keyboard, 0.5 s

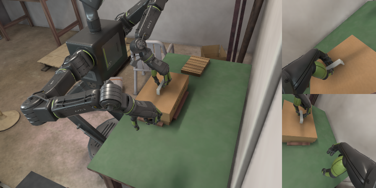R -48 637 577, 0 100 0, 91 0 41, 55, tips 15 11 124, 24 82 126, 6 82 125, -10 40 66, -22 39 60. L 29 703 893, 3 100 2, -91 2 40, 13, tips 15 -32 124, 24 -60 126, 6 -61 125, -10 -43 56, -22 -42 51. Base. Camera 821, -7 65 76, 99 10 0

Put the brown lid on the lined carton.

L> z32 thumb 0 16 0 index 0 -16 0 middle 0 -16 0 ring 0 2 7 little 0 2 7
